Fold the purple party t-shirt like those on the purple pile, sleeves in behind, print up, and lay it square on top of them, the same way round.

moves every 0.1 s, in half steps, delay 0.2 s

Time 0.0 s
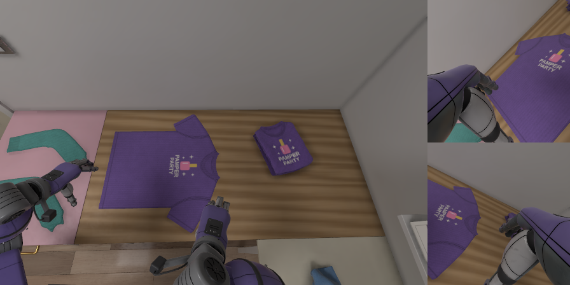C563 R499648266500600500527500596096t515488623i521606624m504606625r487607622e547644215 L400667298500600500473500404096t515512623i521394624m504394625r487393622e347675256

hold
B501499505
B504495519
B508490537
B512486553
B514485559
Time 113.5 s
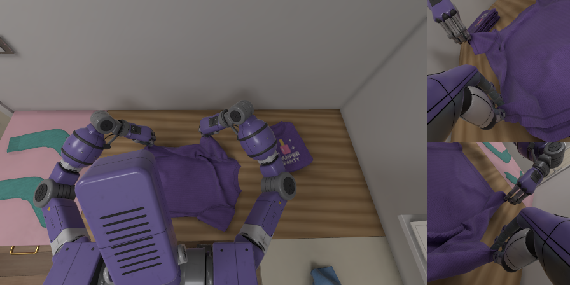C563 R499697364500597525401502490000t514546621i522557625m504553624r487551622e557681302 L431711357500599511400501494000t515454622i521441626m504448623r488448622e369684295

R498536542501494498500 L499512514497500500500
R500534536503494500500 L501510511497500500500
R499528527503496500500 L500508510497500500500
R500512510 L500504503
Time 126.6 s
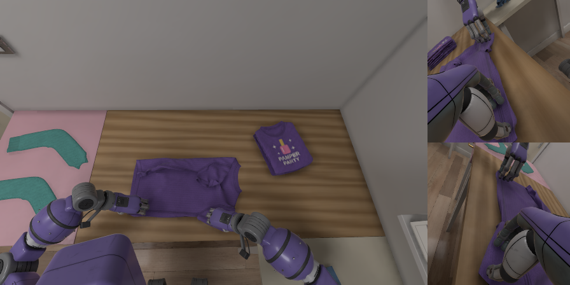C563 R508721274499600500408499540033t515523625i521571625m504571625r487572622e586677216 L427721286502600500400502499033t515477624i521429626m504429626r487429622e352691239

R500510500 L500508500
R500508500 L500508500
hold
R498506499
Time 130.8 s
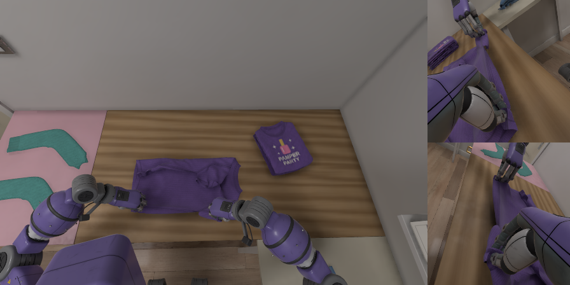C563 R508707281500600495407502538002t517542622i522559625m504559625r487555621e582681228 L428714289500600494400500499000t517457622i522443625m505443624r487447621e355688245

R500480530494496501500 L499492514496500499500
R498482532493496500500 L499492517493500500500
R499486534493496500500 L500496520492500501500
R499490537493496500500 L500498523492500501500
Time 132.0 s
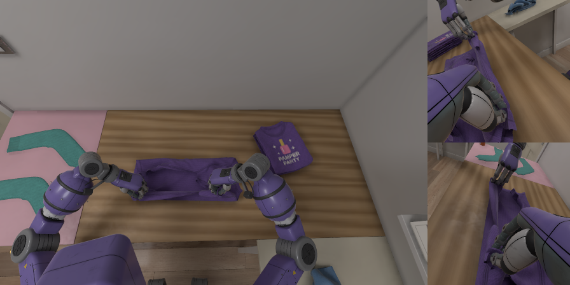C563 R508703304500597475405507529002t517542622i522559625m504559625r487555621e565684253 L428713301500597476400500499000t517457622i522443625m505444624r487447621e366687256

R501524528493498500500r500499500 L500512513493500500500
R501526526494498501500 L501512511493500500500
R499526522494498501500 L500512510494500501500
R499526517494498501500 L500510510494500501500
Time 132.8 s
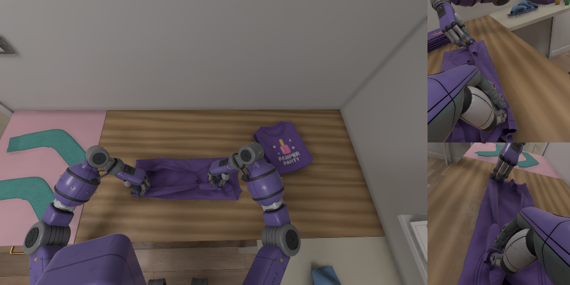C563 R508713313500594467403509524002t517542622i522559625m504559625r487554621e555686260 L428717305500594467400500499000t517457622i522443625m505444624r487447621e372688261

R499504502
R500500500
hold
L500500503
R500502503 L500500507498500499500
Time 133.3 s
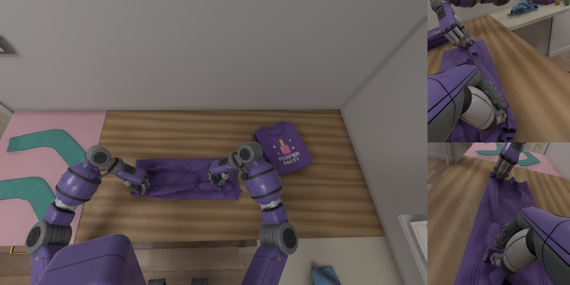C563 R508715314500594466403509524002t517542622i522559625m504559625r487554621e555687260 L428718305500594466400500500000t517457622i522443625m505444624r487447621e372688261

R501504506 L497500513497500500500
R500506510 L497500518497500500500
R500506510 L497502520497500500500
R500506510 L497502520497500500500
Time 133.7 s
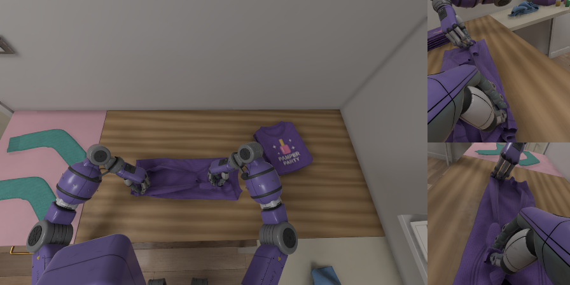C563 R508715314500594466403509524002t517542622i522559625m504559625r487554621e554687261 L428718307500594465400500499000t517457622i522443625m505444624r487447621e375687263

R500506507 L498500516497500500500
L498500509
hold
hold
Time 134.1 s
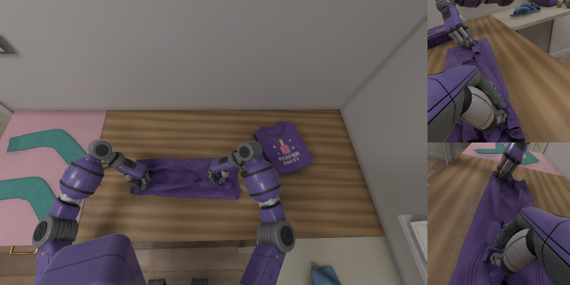C563 R508717316500594466403509524002t517542622i522559625m504559625r487554621e553686262 L427718311500593462400500499000t517457622i522443625m505444624r487447621e378686265

R502500501
hold
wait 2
Rt499508497i499493498m500497498r500502500 Lt500494498i499506498m500502499r500498500
Rt498497500i499499499m500501499r500506501 Lt499504501i499500500m499497500r500493500
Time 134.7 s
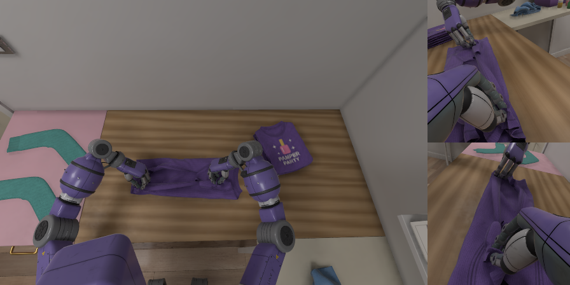C563 R508717316500594466403509524002t517542622i522559625m504559625r487554621e553686262 L427718311500593463400500499000t517457622i522443625m505444624r487447621e378686265

Rt498490502i500503500m500503500r500509500 Lt499511503i499495501m499494501r500492500
Rt498489502i500504500m500504500 Lt499512503i500494501m500494501r500492500
Rt499490502i500504501 Lm500496501
Rt500496500m500501500 Li500498500
Rt500499500 Lt500501500
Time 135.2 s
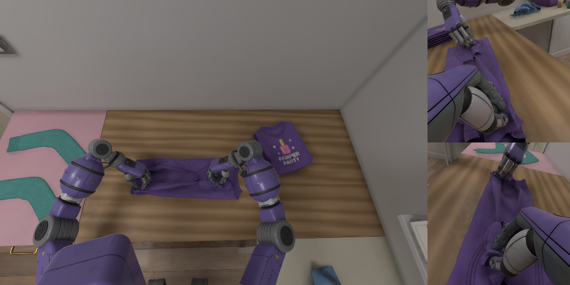C563 R508717316500594466403509524015t515532624i521562625m504562625r487562621e553686262 L427718311500593463400500499014t515467625i521438626m504438625r487439621e378686265

Rt500501500i500499500
Rt500501500
Rt500498500i500503500m500503500r500504500 Lt500501500i500498500m500499500r500498500
R499498504t500493500i500507500m500507500r500508500 L501498506t500507500i500493500m500493500r500493500
R500496510t500498500i500503500m500503500r500503500 L500494510t500502500i500498500m500499500r500498500
R500490510503498500500t500495500i500505500m500505500r500504500 L500488513503498500500t500506500i500495500m500495500r500495500
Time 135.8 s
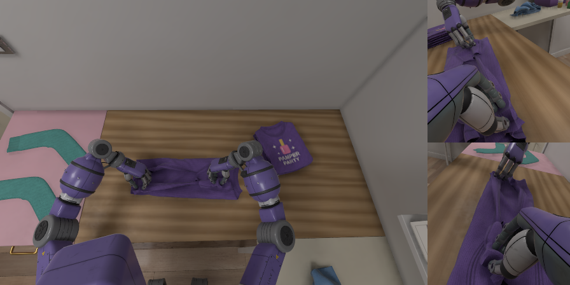C563 R508716316500594466403509524020t515529624i521564625m504564625r487565621e552686262 L427718311500593463400500499018t515470625i521436626m504437625r487436621e379686265

R501482506507498500500t500498500i500502500m500502500 L500482513509496502500t500501500i500499500m500499500r500499500
R501474506512498501500t500497500i500503500m500503500r500503500 L499474514513494503500t500504500i500496500m500495500r500496500
R502472507514500501500 L497470513513492503500m500497500e482480497
R503468510514500501500 L497466510516490502500
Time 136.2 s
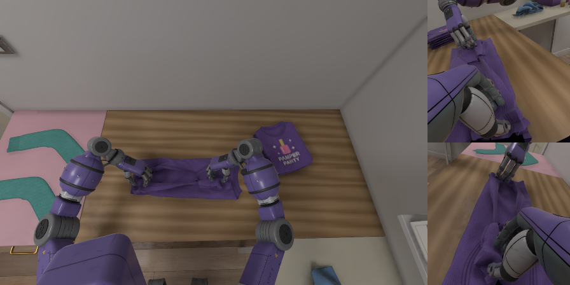C563 R508714318500595469403508523030t515524624i521570626m504569625r487570621e552685263 L427715314500594467400499498028t515475625i521432626m504432626r487431622e378684266

R504466511514498501500 L494464505516486502500
R509464512513498500500 L493464500513480503500
R515464514513500500500 L492462494512476504500
R523466513512502501500 L490462490512474504500
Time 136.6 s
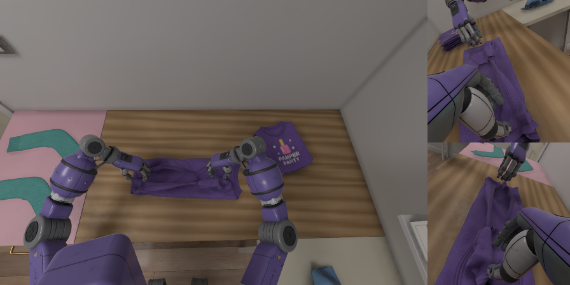C563 R509707321500598480403505523032t515523624i521571626m504570625r487571621e554682263 L426708316501597477401498488033t515477625i521429626m504429626r487429622e372680263

R533466510510502500500e516478492 L488462483512472501500
R540468508510500500500e519476492 L488464476510474503500
R544468508511500499500 L486464472510474503500
R548474507510502500500 L487468467510476503500
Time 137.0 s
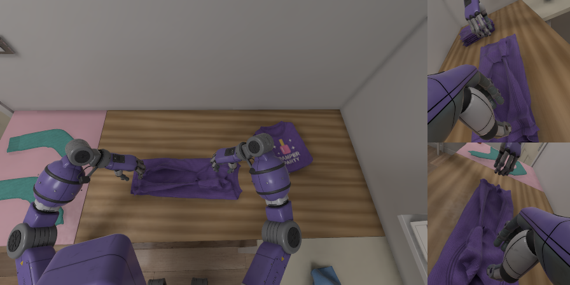C563 R515699324500599488403503524032t515523624i521571626m504571625r487571621e557677261 L424699314502599487405498468033t515477625i521429626m504429626r487429622e363678256

R551474506510502500500 L486470462510476503500
R550478503508500499500 L486474462509478502500
R546482503506500499500 L488478463509482502500
R538486504506500499500 L490484467506486502500
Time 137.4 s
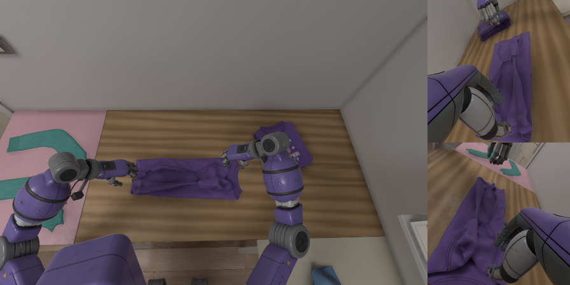C563 R526693325500600496403501525032t515523624i521571626m504571625r487571621e561675259 L421692307501600495413498451033t515477625i521429626m504429626r487429622e354676248

R530490503506500499500 L491488473504488501500
R519494502 L495494484
hold
hold
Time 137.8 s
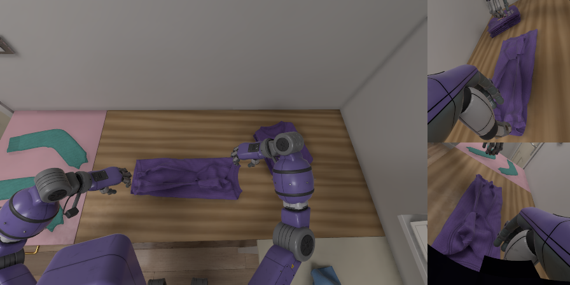C563 R533690326500600500403500525032t515523624i521571626m504571625r487571621e562673258 L419689300500600500419500442033t515477625i521429626m504429626r487429622e350674243

hold
R495502494
R491504488500498500500
R488508486500496500500
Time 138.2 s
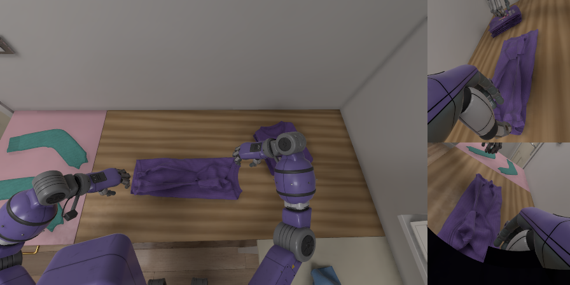C563 R533690326500600500403500525032t515523624i521571626m504571625r487571621e562673258 L419689300500600500419500442033t515477625i521429626m504429626r487429622e350674243

R485508483499496502500
R482510481499494502500
R481512478500494500500
R478512476500494500500
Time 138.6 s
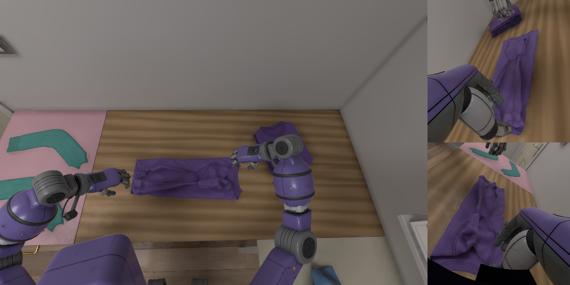C563 R531692323500600500403500522032t515523624i521571626m504571625r487571621e564676256 L419689300500600500418500442033t515477625i521429626m504429626r487429622e350674243

R477514475500494500500
R477518475500492500500
R476520472500492500500
R475520471499494502500
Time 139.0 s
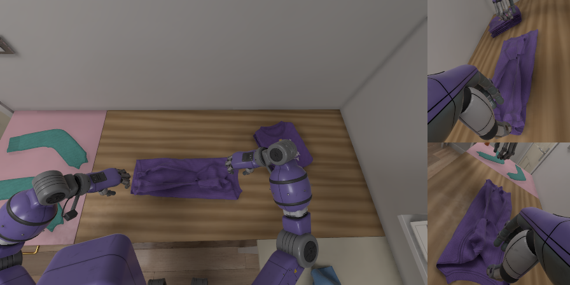C563 R526695317500600500402500518032t515523624i521571626m504571625r487571621e566679253 L419689300500600500418500442033t515477625i521429626m504429626r487429622e350674243

R472522471499492502500
R472524471500492500500e509512485
R473524469500492500500e511506486
R472526468499492502500
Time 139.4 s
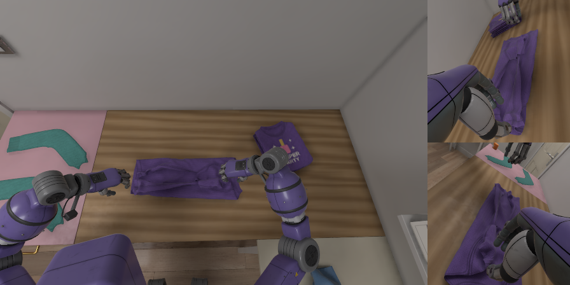C563 R520700311500600500401500512032t515523624i521571626m504571625r487571621e568682250 L419689300500600500418500442033t515477625i521429626m504429626r487429622e350674243

R468530466499494502500
R467532464500494500500
R470532464
R472534468499496502500
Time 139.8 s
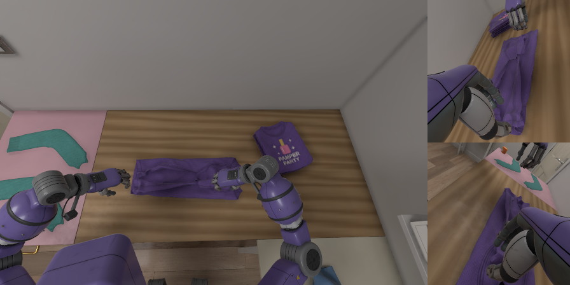C563 R513706304500600500400500507032t515523624i521571626m504571625r487571621e570685246 L419689300500600500418500442033t515477625i521429626m504429626r487429622e350674243

R474538478499496502500
R481544495500496500500
R489546514
R495530529
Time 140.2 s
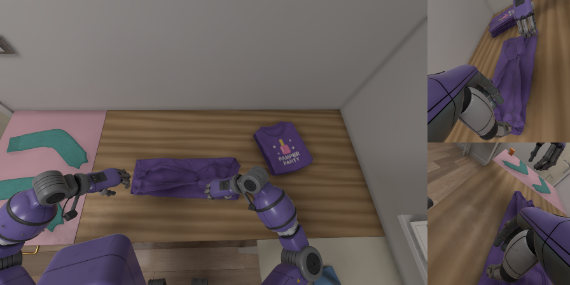C563 R507713298500600500400500504032t515523624i521571626m504571625r487571621e570689244 L419689300500600500418500442033t515477625i521429626m504429626r487429622e350674243

R497512540
R496502548
R498502552
R499500547
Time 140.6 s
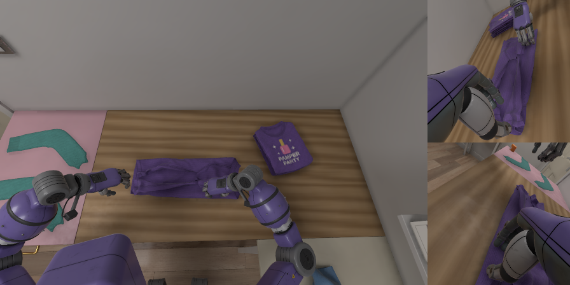C563 R506719305500600500400500503032t515523624i521571626m504571625r487571621e565691249 L419689300500600500418500442033t515477625i521429626m504429626r487429622e350674243

R499500544
R498500542
R496500538
R497498533
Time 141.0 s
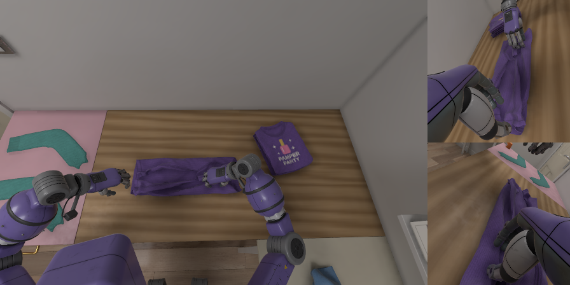C563 R506719315500600500400500503032t515523624i521571626m504571625r487571621e559691255 L419689300500600500418500442033t515477625i521429626m504429626r487429622e350674243

R500498530
R499500524
R498500519
R499498512
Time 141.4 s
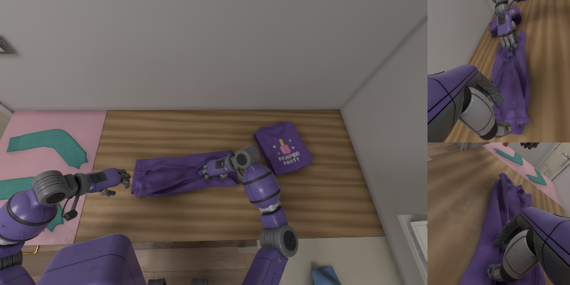C563 R506719322500600500400500503032t515523624i521570626m504571625r487571621e554689260 L419689300500600500418500442033t515477625i521429626m504429626r487429622e350674243

hold
hold
hold
R502502501
hold
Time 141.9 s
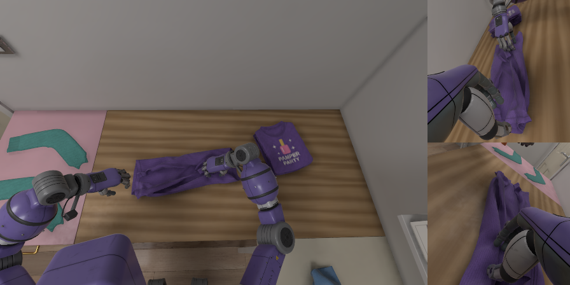C563 R505719324500600500400500503032t515523624i521570626m504571625r487571621e553689261 L419689300500600500418500442033t515477625i521429626m504429626r487429622e350674243

R500500500
R500500497
R499500492
R501502486
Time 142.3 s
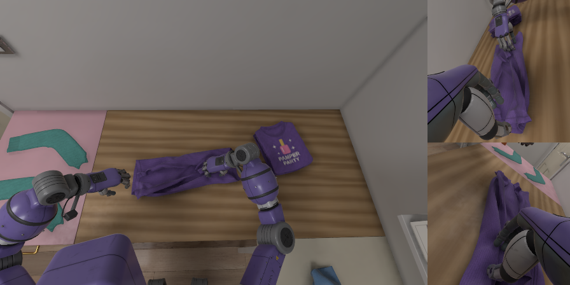C563 R505719324500600500400500503032t515523624i521570626m504571625r487571621e553689261 L419689300500600500418500442033t515477625i521429626m504429626r487429622e350674243

R502502481
R503500477
R501500473
R502502471e523500480
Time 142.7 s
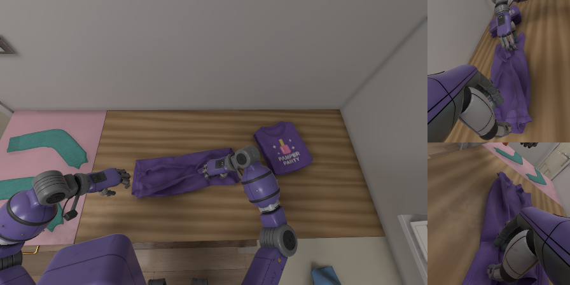C563 R506719320500600500400500503032t515523624i521570626m504571625r487571621e556690258 L419689300500600500418500442033t515477625i521429626m504429626r487429622e350674243

R502502468
R503502467
R503500467 L500500500
R502500468
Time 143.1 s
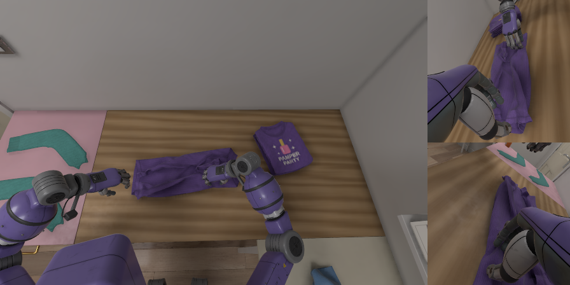C563 R506719314500600500400500503032t515523624i521570626m504571625r487571621e561691253 L419689300500600500418500442033t515477625i521429626m504429626r487429622e350674243

R500500470
R501498473
R502500474
R500500477
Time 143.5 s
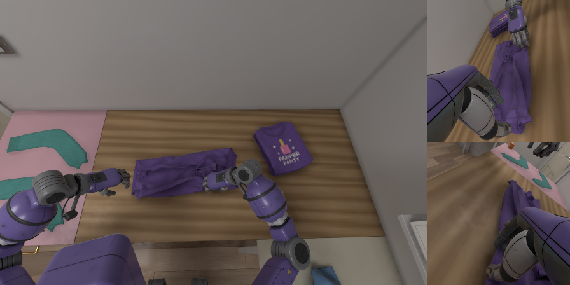C563 R506719307500600500400500503032t515523624i521570626m504571625r487571621e565691249 L419689300500600500418500442033t515477625i521429626m504429626r487429622e350674243

R501500483
R501492488
R502480494
R503466500
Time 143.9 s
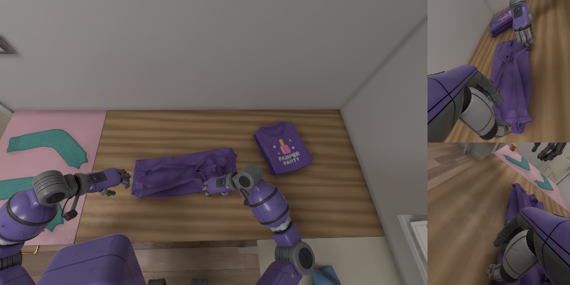C563 R506719303500600500400500503032t515523624i521570626m504571625r487571621e567691246 L419689300500600500418500442033t515477625i521429626m504429626r487429622e350674243

R504458501
R507456500
R513458503500504500500
R519460505500506500500
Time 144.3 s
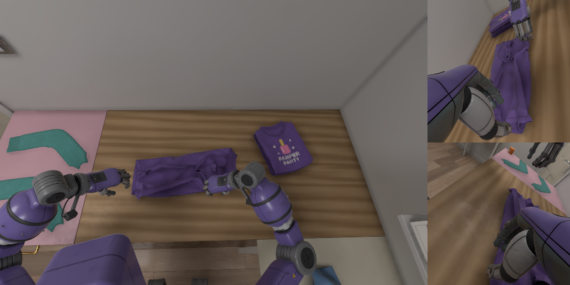C563 R507710303500600500400500503032t515523624i521570626m504571625r487571621e567688248 L419689300500600500418500442033t515477625i521429626m504429626r487429622e350674243

R528460509500508500500
R533464516500510500500
R541468519498510499500
R544474521500508500500
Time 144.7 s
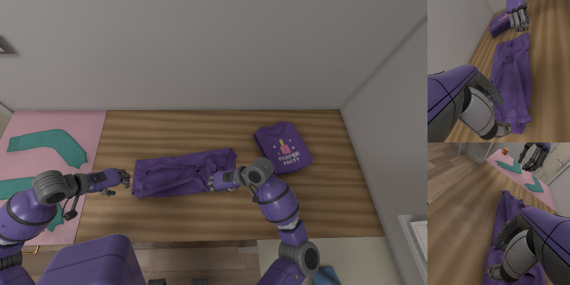C563 R513702305500600500400500509032t515523624i521570626m504571625r487571621e569684248 L419689300500600500418500442033t515477625i521429626m504429626r487429622e350674243

R547480521500508500500
R543486520500506500500
R537492518500506500500e506484499
R525498514
